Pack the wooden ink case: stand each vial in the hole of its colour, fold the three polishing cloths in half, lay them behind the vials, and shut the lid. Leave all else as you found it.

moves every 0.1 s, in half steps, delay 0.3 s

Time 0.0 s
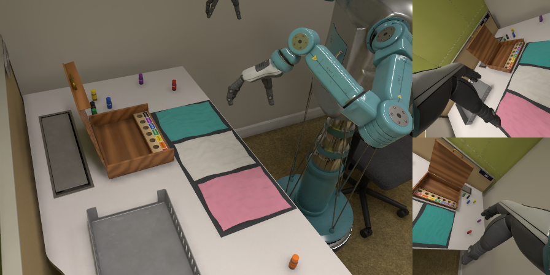C541 R523631584500600500400500503096t515488623i521606624m504606625e580611643 L539643459500600500600500497096t515512623i521394624m504394625e613626414

hold
R500504500 L500504500
R500514500e500504504 L500514500e498512500
R498526500e497514506 L498526500e498526498
R498538500e495526507 L498536500e496536498
R498546500e495534507 L498544500e498540496
R500554500e495542509 L500556500e502544496
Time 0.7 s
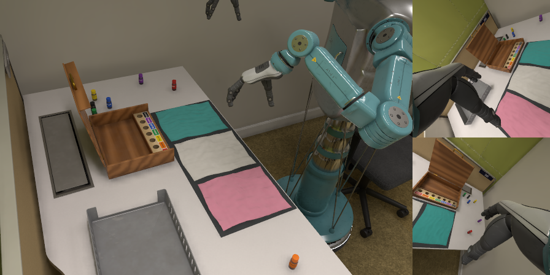C541 R523633584500600500400500503096t515488623i521606624m504606625e580612643 L539646459500600500600500497096t515512623i521394624m504394625e613627414

R500552500e493544507 L500554500e502542496
R498550500500500498500e492542505 L500550498500500498500e500538496
R498544500e492538505 L500542500e498536496
R500538500e492536505 L500538500e498534496
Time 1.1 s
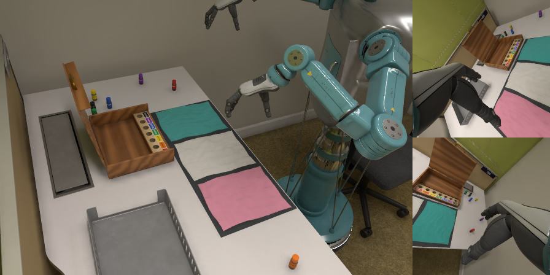C541 R522644584500600500400500503096t515488623i521606624m504606625e579619645 L539656459500600500600500497096t515512623i521394624m504394625e613636414

R500538500e492538505 L500538500e499532494
R500538500e490538505 L500540500e499532494
R500540500e490540505 L500542500e499534494
R500542500e490542505 L500542500e499532494
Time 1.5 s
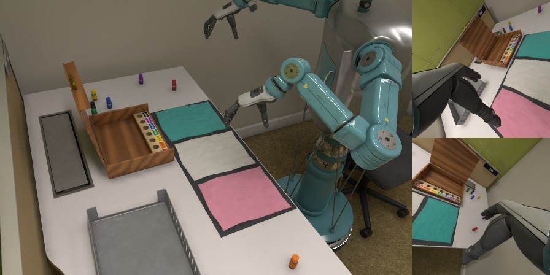C541 R522653584501600500400501503096t515488623i521606624m504606625e577627646 L539665459501600500600499497096t515512623i521394624m504394625e613644413

R500542500e490540505 L500540500e501530494
R500540500e490538505 L500540500e501528494
R500538500e488538505 L500538500e501524494
R500540500e488540505 L500540500e503522492
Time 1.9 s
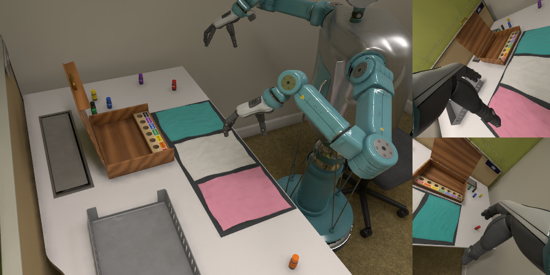C541 R522663584501600500400501503096t515488623i521606624m504606625e574638647 L539675459501600500600499497096t515512623i521394624m504394625e613652411

R500538500e488542505 L500540500e503520492
R502538500e488540505 L500538500e505514491
R502532500e488536505 L502532500e507508491
R502522500500500502500e488528503 L502522500500500502500e507500493
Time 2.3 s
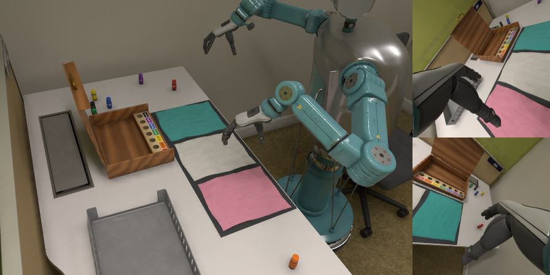C541 R522671584501600500400501503096t515488623i521606624m504606625e573644648 L539683459501600500600499497096t515512623i521394624m504394625e613656410

Le508488495
R502500500
hold
hold
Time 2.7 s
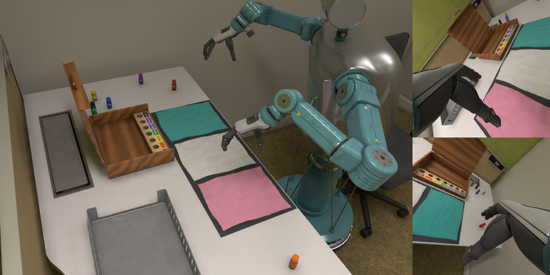C541 R523677584500600500400500503096t515488623i521606624m504606625e570652649 L539689459500600500600500496096t515512623i521394624m504394625e614658409

hold
L500502500
B504498505
B513494515
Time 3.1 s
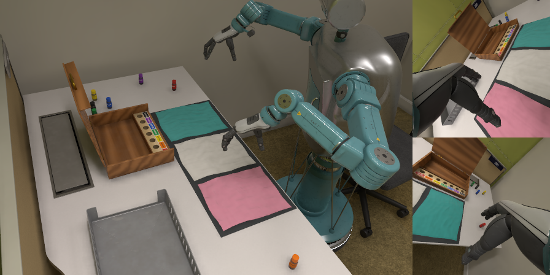C541 R523676584500600500400500503096t515488623i521606624m504606625e570652649 L539688459500600500600500496096t515512623i521394624m504394625e615656408

B524488528
B535483541
B545479551
B552476559
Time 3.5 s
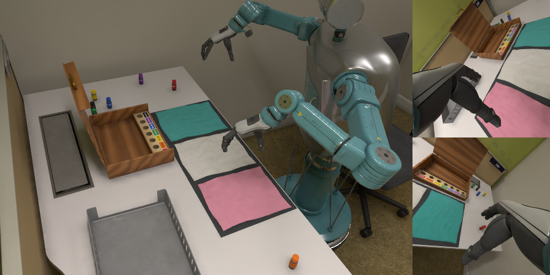C541 R519676582500600500400500500096t515488623i521606624m504606625e566652648 L538688457500600500600500499096t515512623i521394624m504394625e616656409

B556474564
B557474566
B556475565
B552477560
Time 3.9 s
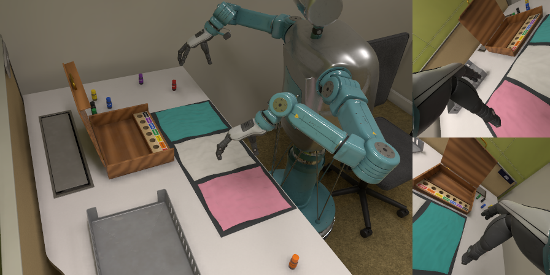C541 R493676569500600500401500484096t515488623i521606624m504606625e533652643 L533688449500600500599500516096t515512623i521394624m504394625e617656413

B546479553
B538482544
B528487533
B516492519
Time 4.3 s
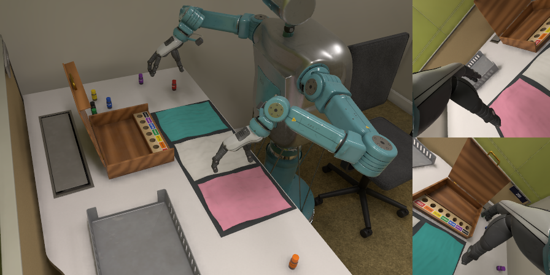C541 R467676549500600500406500466096t515488623i521606624m504606625e491652629 L529688439500600500594500534096t515512623i521394624m504394625e619656420

hold
hold
hold
hold
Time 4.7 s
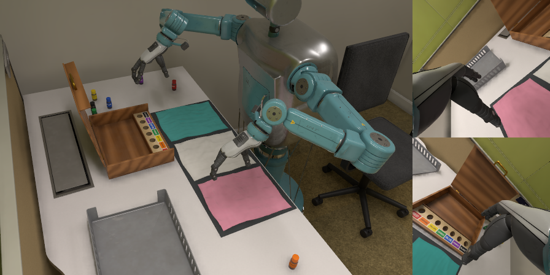C541 R456676538500600500409500458096t515488623i521606624m504606625e470652617 L528689433500600500591500542096t515512623i521394624m504394625e619656423

hold
hold
hold
E496511
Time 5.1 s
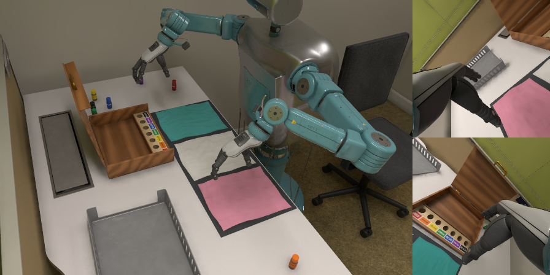C541 R457676538500600500409500458096t515488623i521606624m504606625e470652618 L528688434500600500591500542096t515512623i521394624m504394625e619656423

E490531
E483550
E482553
E487537
hold
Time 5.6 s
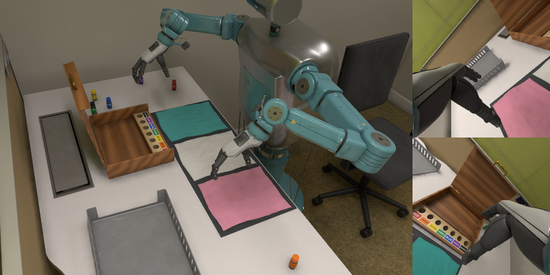C541 R457676538500600500409500458096t515488623i521606624m504606625e470652618 L528688434500600500591500542096t515512623i521394624m504394625e619656423

hold
hold
hold
hold
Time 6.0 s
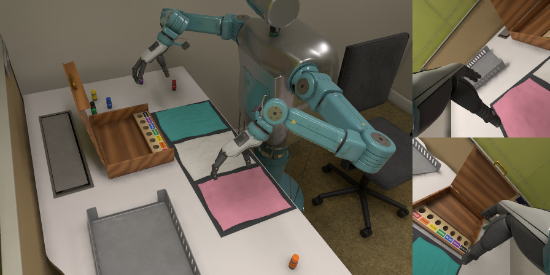C541 R457676538500600500409500458096t515488623i521606624m504606625e470652618 L528688434500600500591500542096t515512623i521394624m504394625e619656423

hold
R496504513t500503501i500497501m500497500
R491508529t500508501i500492501m500491500
R486512546500502500500t500512501i500489501m500488500
R483516556t500511500i500488500m500488500
R480518565500502500500t500511500i500489500m500488500
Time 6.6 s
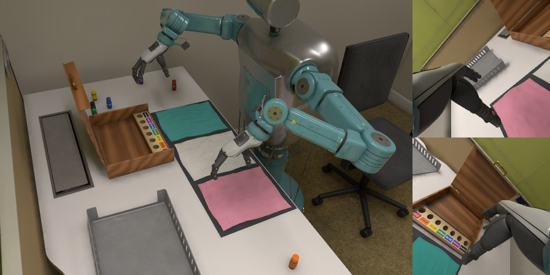C541 R457676539500600500409500458096t515488623i521605624m504606625e470652619 L528688434500600500591500542096t515512623i521394624m504394625e619656423

R478520573t500512500i500489500m500488500
R476522579500502500500t500514500i500489500m500488500
R474524580t500504500i500499500m500499500
R473522582500502500500t501513499i500493499m500496499
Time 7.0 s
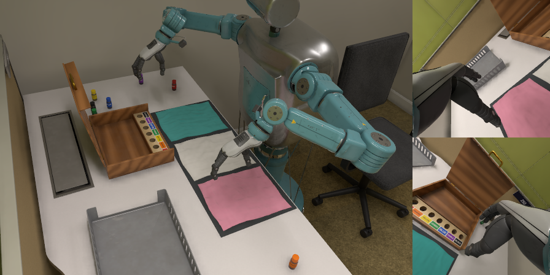C541 R453680551500600500409500459072t515503624i521590626m504591625e474654631 L528688434500600500591500542096t515512623i521394624m504394625e619656423

R475522582500504500500t500502500i500496500m500496500
R475522582t500502500
R476524580t500508499i500494500m500497500
R474522580500502500500t500499500i500499500m500499500
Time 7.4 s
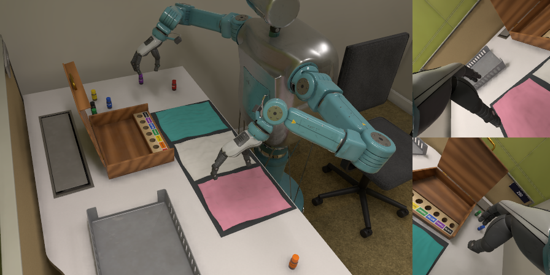C541 R448684567500600500408500460052t515514624i521581625m504582625e482656647 L528688434500600500591500542096t515512623i521394624m504394625e619656423

R474522580500504500500i500501500
R476522580
R475524582500502500500
R473522582
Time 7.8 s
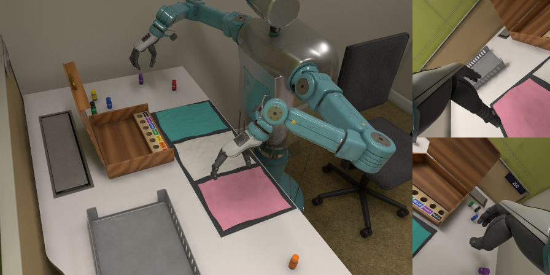C541 R443689585500600500408500462040t516521624i521575625m504577625e494655661 L528688434500600500591500542096t515512623i521394624m504394625e619656423

R474524580500504500500
R477528577
R477534575
R481540563502502501500
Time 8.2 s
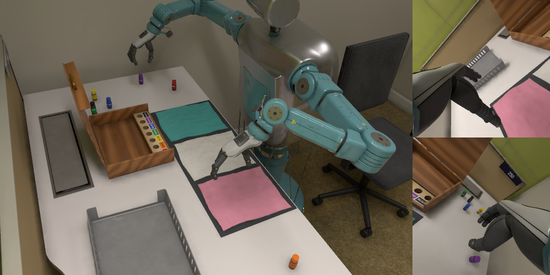C541 R437695604500600499407500463046t515516624i521577625m504577625e507651670 L528688434500600500591500542096t515512623i521394624m504394625e619656423

R487548550
R492550533
R496550520
R498544512
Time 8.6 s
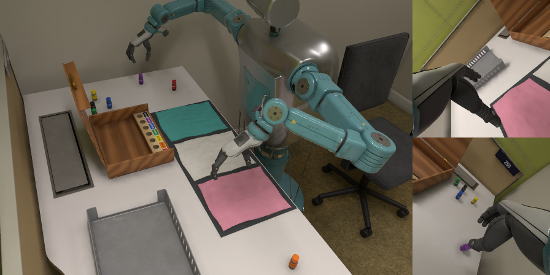C541 R433701618500600500406500465046t515516624i521577625m504577625e512650672 L528688434500600500591500542096t515512623i521394624m504394625e619656423

R500536508
R500528506
R499520504
R499510502
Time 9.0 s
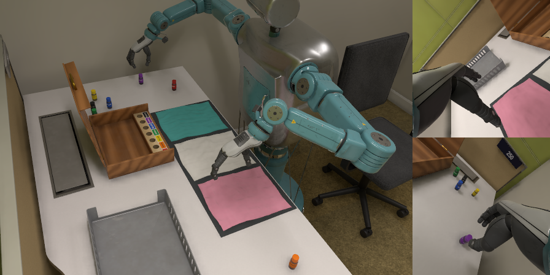C541 R432711623500600500406500465046t515516624i521577625m504577625e512650673 L528688434500600500591500542096t515512623i521394624m504394625e619656423

hold
hold
hold
hold
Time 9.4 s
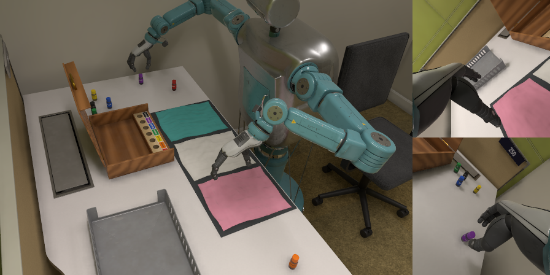C541 R431716624500600500406500465046t515516624i521577625m504577625e512650673 L528688434500600500591500542096t515512623i521394624m504394625e619656423

R498514499t500505500i500495500m500495500
R498528501
R498538501t500505500i500495500m500495500
R498536501t500504500m500499500
R498532501498500499500t500512498i500492498m500496499
R499524502t500501500i500498500m500499500
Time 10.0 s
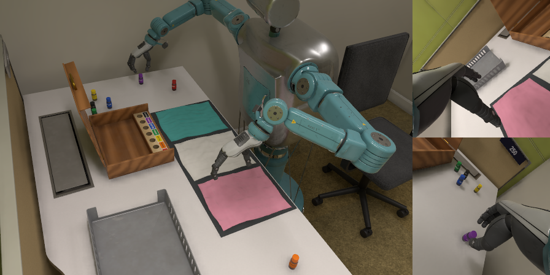C541 R431719624500600500406500465039t515520624i521573626m504574625e511651672 L528688434500600500591500542096t515512623i521394624m504394625e619656423

R500514500i500502500
Ri500504501
Rm500501500
hold
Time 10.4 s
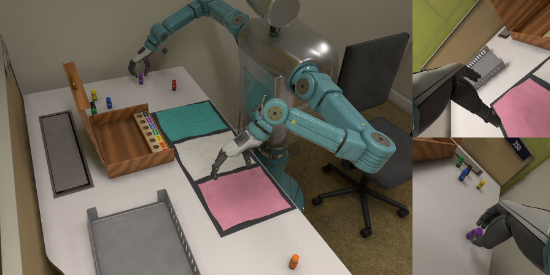C541 R431725624500600499406500465026t516528624i521567625m504570625e510652671 L528688434500600500591500542096t515512623i521394624m504394625e619656423

Rt500503500i500497500m500497500
Rt500505500i500495500m500495500
Ri500494500
Rt500504500i500494500m500495500
Rt500504500i500494500m500495500
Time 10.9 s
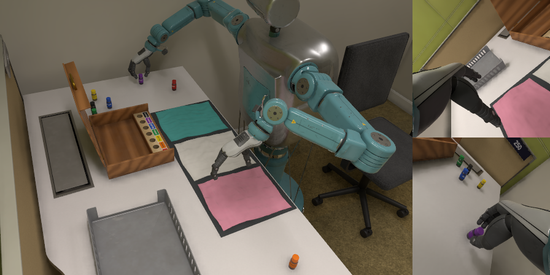C541 R431726624500600499406500465032t515524624i521571626m504571625e510653671 L528688434500600500591500542096t515512623i521394624m504394625e619656423

Rt500504500i500494500m500495500
Rt499504500i500494500m500495500
Rt499504500i500494500m500495500
Rt500499500i500494500m500501500
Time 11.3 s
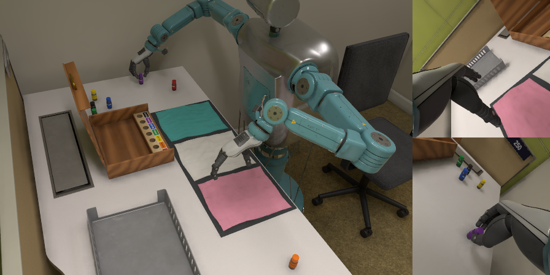C541 R431726624500600499406500465019t516529624i521563626m504564625e510653671 L528688434500600500591500542096t515512623i521394624m504394625e619656423

Rt500505498i500497498m500499499
Rt501511497i500495498m500498499
Rm500497499
Ri499495498
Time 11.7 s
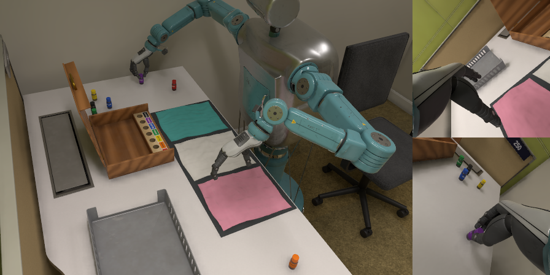C541 R431726624500600499406500465014t515530625i521557626m504561626e510653671 L528688434500600500591500542096t515512623i521394624m504394625e619656423

Ri499494498m500495499
hold
Rm500496498
hold
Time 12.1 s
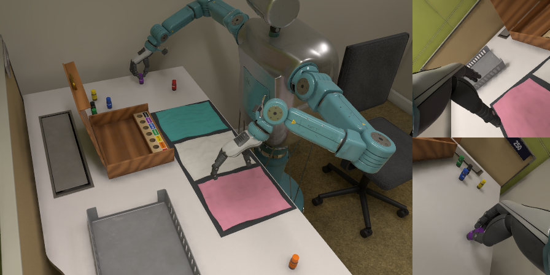C541 R431726624500600500406500465011t515533624i522557626m504561625e510653671 L528688434500600500591500542096t515512623i521394624m504394625e619656423

R500498500
R500484500
R500466500
R500450500
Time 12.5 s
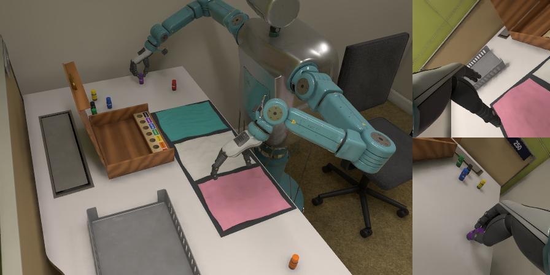C541 R431726624500600500406500465011t515533624i521557625m504561625e510653671 L528688434500600500591500542096t515512623i521394624m504394625e619656423

R501440498
R501428490502500501500
R503424478
R508438452
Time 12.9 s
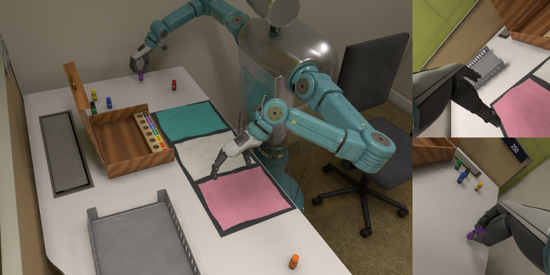C541 R431720624500600499406500465011t515533624i521557625m504561625e511651672 L528688434500600500591500542096t515512623i521394624m504394625e619656423

R511460430500498500500
R513480416
R514492412500498500500
R514500410500496500500
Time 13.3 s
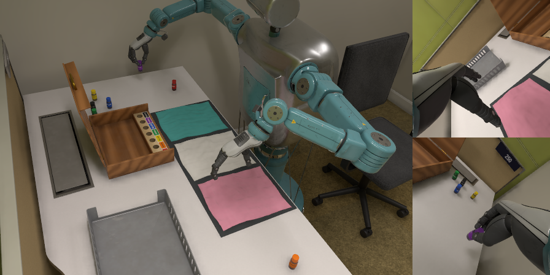C541 R432705619500600500406500465011t515533624i521557625m504561625e511650672 L528688434500600500591500542096t515512623i521394624m504394625e619656423

R515502408t501511497i499494498m501495499e450520466
R515502408498498499500t501509498
R513498410498498499500t501509497
R514502410500496500500i500495498m500496498
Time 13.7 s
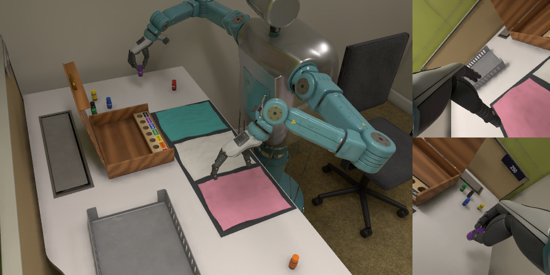C541 R435703601500600501407500463011t515533624i521557625m504561625e503655667 L528688434500600500591500542096t515512623i521394624m504394625e619656423

R514500410
R514500410500498500500
R514500410500496500500
R514500412
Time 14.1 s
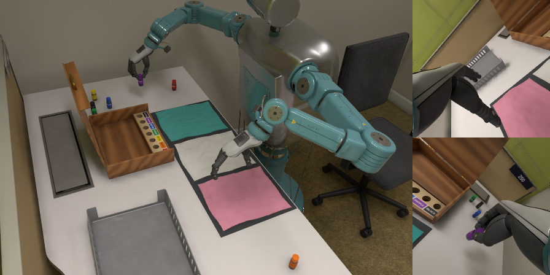C541 R438703581500600500408500462011t515533624i521556625m504560626e491659657 L528688434500600500591500542096t515512623i521394624m504394625e619656423

R514500412
R514500410500498500500e460506423
R514502412500496500500
R514510421
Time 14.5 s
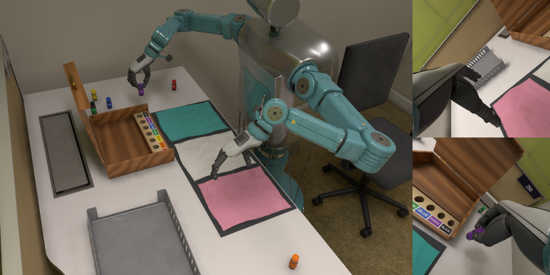C541 R441703563500600500408500460011t516533624i521557625m504561625e481664643 L528688434500600500591500542096t515512623i521394624m504394625e619656423

R511522434
R506536458
R504546478
R502546492498498499500
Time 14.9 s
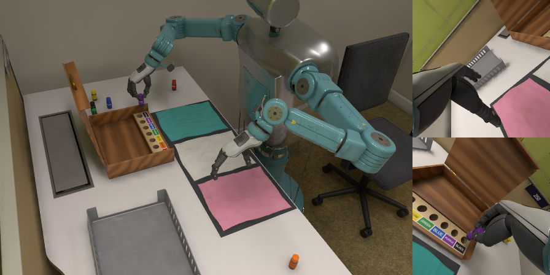C541 R444704544500600501409500458011t516533624i521557625m504561625e474666627 L528688434500600500591500542096t515512623i521394624m504394625e619656423

R501540498
R499530502
R499522502
R500512500t500508498m501495498
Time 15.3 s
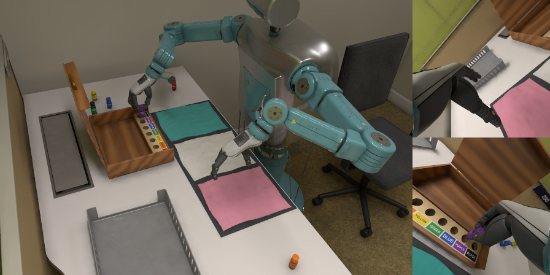C541 R445712538500600500409500458011t516533624i521557625m504561625e473670622 L528688434500600500591500542096t515512623i521394624m504394625e619656423

hold
hold
hold
R500500500501500502500
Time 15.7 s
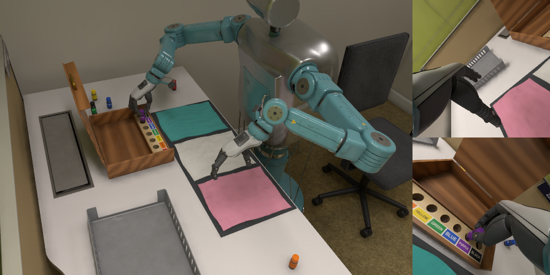C541 R445717538500600500409500458011t516533624i521557625m504561625e474672622 L528688434500600500591500542096t515512623i521394624m504394625e619656423

R500502500
R500504500501500502500
R500504500501500502500
R502506501503500503500
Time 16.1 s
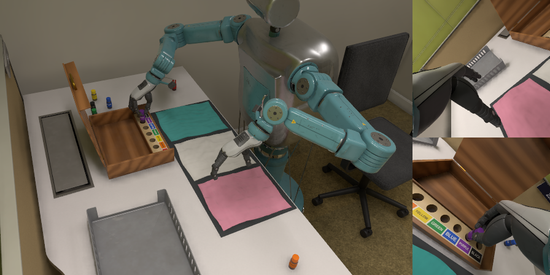C541 R445717538499600500409500458011t516533624i521556625m504560625e474672622 L528688434500600500591500542096t515512623i521394624m504394625e619656423

R502506501
R500508500501500502500
R500510500
R500510500
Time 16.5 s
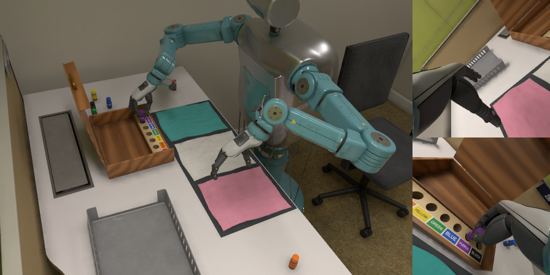C541 R445718538498600502410498457011t516533624i521556625m504560625e474673622 L528688434500600500591500542096t515512623i521394624m504394625e619656423

R500510500
R500512500
R500512500
R500510500
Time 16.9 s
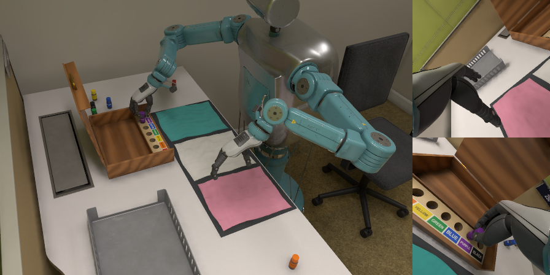C541 R445720538496600502410498457011t516533624i521556625m504560625e474673621 L528688434500600500591500542096t515512623i521394624m504394625e619656423

R500510500
R500510500
R500510500
R500510500
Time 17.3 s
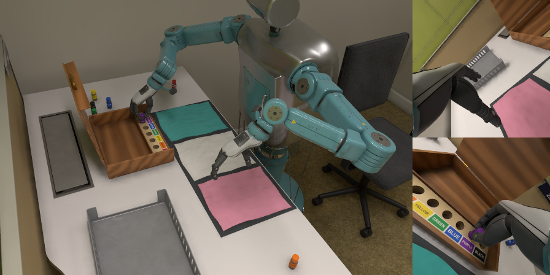C541 R445722538497600502410498457011t516533624i521556625m504560625e474675621 L528688434500600500591500542096t515512623i521394624m504394625e619656423

R500510500
R500500500t501510497m500495497
Rt501511497i499494498m500494497
hold
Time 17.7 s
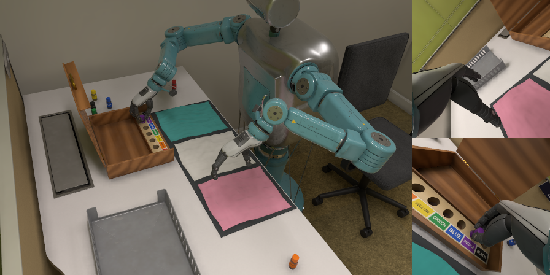C541 R445724538496600502410497457011t515533624i521556625m504560625e474675621 L528688434500600500591500542096t515512623i521394624m504394625e619656423

hold
hold
hold
Ri500495498
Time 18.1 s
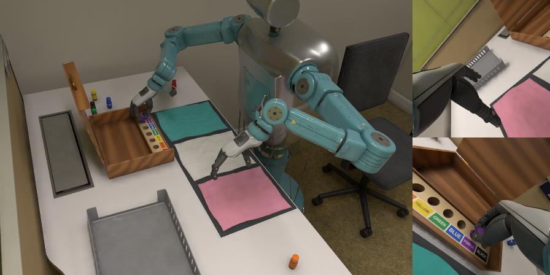C541 R445724538496600502410498457010t516533624i521556625m504560625e474675621 L528688434500600500591500542096t515512623i521394624m504394625e619656423

R502500501t500505499i500498499m500497499
Rt500499500i499500500m500501500
Ri500501500
Rt500499500i500502500m500502500
Rt500498500i500502500m500502500
Rt500497500i500504500m500503500
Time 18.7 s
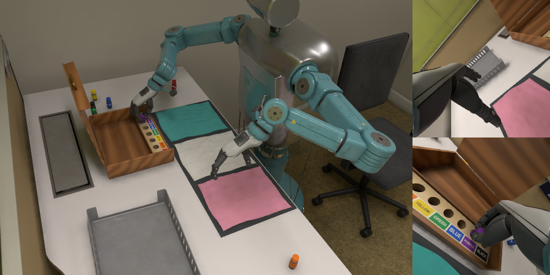C541 R445724538496600502410498457012t516532624i521557625m504561625e474675621 L528688434500600500591500542096t515512623i521394624m504394625e619656423

Rt500491500i500512500m500509500
Ri500513500
Rm500506500
hold
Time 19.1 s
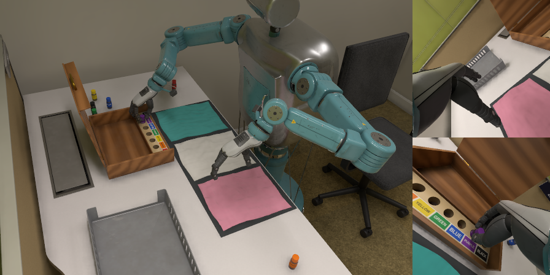C541 R445724538496600502410498457017t515529624i521559625m504563625e474675621 L528688434500600500591500542096t515512623i521394624m504394625e619656423

Rm500501500
hold
hold
R500498500
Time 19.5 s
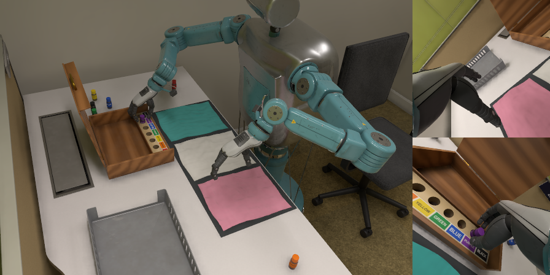C541 R445724538496600502410498457035t515522624i521572625m504572625e474675621 L528688434500600500591500542096t515512623i521394624m504394625e619656423

R500486500
R500470500
R499454502
R494446505
R479446515
R462452528501502498500
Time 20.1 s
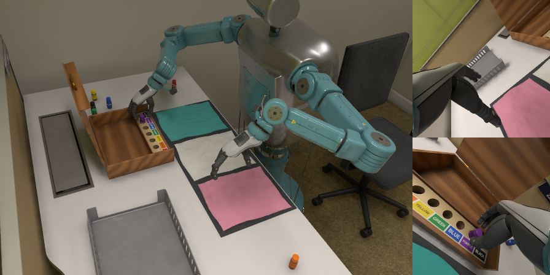C541 R445721538496600502410498457036t515522624i521572625m504572625e474674621 L528688434500600500591500542096t515512623i521394624m504394625e619656423

R447470543499504498500
R437488550499504498500
R432498553498504499500
R430500552498504499500
